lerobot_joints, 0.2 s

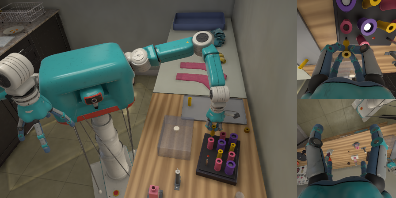R joints 118 42 -70 65 115 -115 -34, 467 -136 485, 0 0 -100, 0 100 0, 126, tips 0 -73 123, 72 0 123, 0 72 123, -72 0 123. L joints 66 96 -81 102 -81 71 25, 393 517 134, 0 0 -100, 99 11 0, 14, tips 0 13 122, 14 0 122, 0 -14 121, -14 0 121. Torso joints 453. Base. Camera 989 54 969, -73 19 -66, 31 95 -8
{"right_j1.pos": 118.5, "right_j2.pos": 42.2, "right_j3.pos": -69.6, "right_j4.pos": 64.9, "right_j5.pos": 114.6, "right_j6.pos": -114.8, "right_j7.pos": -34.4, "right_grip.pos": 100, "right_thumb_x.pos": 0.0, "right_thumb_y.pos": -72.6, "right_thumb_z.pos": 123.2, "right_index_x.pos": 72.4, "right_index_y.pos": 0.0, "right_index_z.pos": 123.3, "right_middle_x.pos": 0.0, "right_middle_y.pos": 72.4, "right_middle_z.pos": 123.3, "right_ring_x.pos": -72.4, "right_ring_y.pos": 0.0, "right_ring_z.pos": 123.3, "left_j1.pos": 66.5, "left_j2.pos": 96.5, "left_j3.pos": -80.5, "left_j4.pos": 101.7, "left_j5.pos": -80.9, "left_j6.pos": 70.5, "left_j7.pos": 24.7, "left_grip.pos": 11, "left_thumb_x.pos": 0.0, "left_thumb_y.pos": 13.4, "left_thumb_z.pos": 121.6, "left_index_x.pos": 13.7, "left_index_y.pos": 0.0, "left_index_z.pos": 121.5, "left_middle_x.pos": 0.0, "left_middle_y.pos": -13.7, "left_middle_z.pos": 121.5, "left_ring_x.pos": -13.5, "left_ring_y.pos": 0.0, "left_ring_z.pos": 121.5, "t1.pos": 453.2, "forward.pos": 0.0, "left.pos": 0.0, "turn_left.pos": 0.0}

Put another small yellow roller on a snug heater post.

{"right_j1.pos": 118.5, "right_j2.pos": 42.0, "right_j3.pos": -69.6, "right_j4.pos": 64.6, "right_j5.pos": 114.5, "right_j6.pos": -114.8, "right_j7.pos": -34.6, "right_grip.pos": 100, "right_thumb_x.pos": 0.0, "right_thumb_y.pos": -72.5, "right_thumb_z.pos": 123.2, "right_index_x.pos": 72.3, "right_index_y.pos": 0.0, "right_index_z.pos": 123.3, "right_middle_x.pos": 0.0, "right_middle_y.pos": 72.3, "right_middle_z.pos": 123.3, "right_ring_x.pos": -72.3, "right_ring_y.pos": 0.0, "right_ring_z.pos": 123.3, "left_j1.pos": 63.8, "left_j2.pos": 94.7, "left_j3.pos": -81.6, "left_j4.pos": 100.7, "left_j5.pos": -82.4, "left_j6.pos": 67.1, "left_j7.pos": 24.9, "left_grip.pos": 0, "left_thumb_x.pos": 0.0, "left_thumb_y.pos": -15.6, "left_thumb_z.pos": 98.2, "left_index_x.pos": -25.7, "left_index_y.pos": 0.0, "left_index_z.pos": 84.3, "left_middle_x.pos": 0.0, "left_middle_y.pos": 24.9, "left_middle_z.pos": 84.2, "left_ring_x.pos": 25.8, "left_ring_y.pos": 0.0, "left_ring_z.pos": 84.2, "t1.pos": 453.0, "forward.pos": -0.1, "left.pos": 0.0, "turn_left.pos": 0.0}
